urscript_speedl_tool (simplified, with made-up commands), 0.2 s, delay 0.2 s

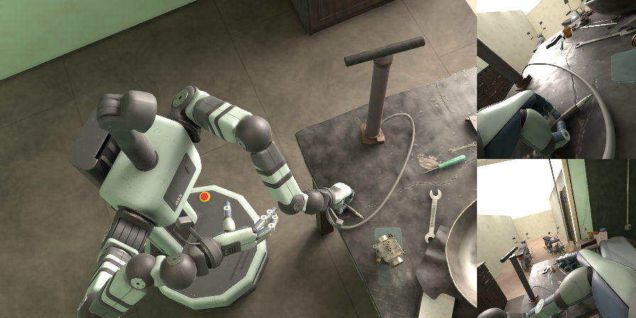R -148 1143 371, 20 43 88, 98 -2 -22, 81, tips 13 -10 103, 18 89 104, 3 90 105, -11 90 102. L 72 1686 546, 17 97 -15, -64 -1 -77, 1, tips 15 -28 91, 16 -45 93, 5 -37 55, -8 -35 49. Camera 2584, -14 91 39, 99 15 0

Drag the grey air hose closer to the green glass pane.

right: speedl(in_tool([0.000, 0.000, 0.000, 0.00, 0.00, 0.00]), a=5)
right: rq_move(0)
right: set_thumb([0.000, 0.000, 0.000])
right: set_index([0.000, 0.000, 0.000])
right: set_middle([0.000, 0.000, 0.000])
right: set_ring([0.000, 0.000, 0.000])
left: speedl(in_tool([0.000, 0.000, 0.000, 0.00, 0.00, 0.00]), a=5)
left: rq_move(225)
left: set_thumb([0.000, 0.034, 0.013])
left: set_index([-0.005, -0.053, 0.003])
left: set_middle([0.000, 0.010, 0.011])
left: set_ring([0.000, 0.001, 0.017])
